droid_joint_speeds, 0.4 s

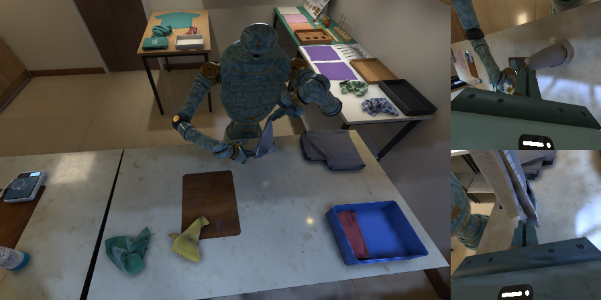R joints 74 36 -62 90 142 -88 -40, 501 -57 164, -26 77 -58, 95 32 0, 4. L joints 96 18 -44 91 154 -132 -72, 471 21 377, -19 -54 -82, 27 77 -58, 3. Torso joints 240. Base. Camera 1099 -236 981, -61 5 -79, 8 100 -1

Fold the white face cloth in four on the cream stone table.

[0.01, -0.02, -0.01, -0.03, 0.01, -0.02, 0.01, 0.95, 0.00, 0.00, 0.00, 0.00, 0.00, 0.00, 0.00, 0.98, 0.000, 0.000, 0.000, 0.000]
